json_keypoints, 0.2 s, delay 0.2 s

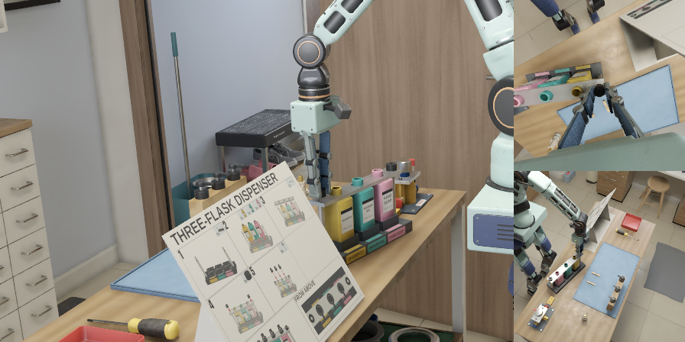R 447 -10 177, 0 0 -100, 16 99 0, 23. Base. Camera -252 1525 694, 46 -84 -27, -88 -46 -8
{"arm": {"points": [446.5, -9.9, 297.4, 443.3, -31.9, 177.5, 450.4, 11.0, 177.3]}, "base": [0.0, 0.0, 0.000]}

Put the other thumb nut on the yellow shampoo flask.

{"arm": {"points": [446.5, -9.7, 291.7, 445.3, -20.1, 171.7, 448.6, -0.4, 171.6]}}
